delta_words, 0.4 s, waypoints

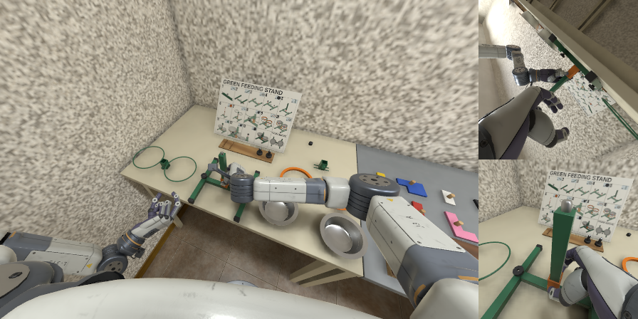R -57 571 390, -47 86 20, 36 -3 93, 35, tips 15 21 124, 24 71 125, 7 72 125, -10 41 60, -21 39 55. L -257 529 282, 0 -15 99, -100 1 0, 38, tips 15 -20 124, 23 -73 126, 6 -73 125, -10 -40 66, -22 -40 59. Base. Head 8 49. Camera 1499, 0 76 65, 100 0 0

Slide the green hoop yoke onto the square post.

R right 28 up 52 near 12 open 9t500496500i500505500m500505500r500499505l501500505 L close 1t500499500i500499500m500499500r500500500l500500500
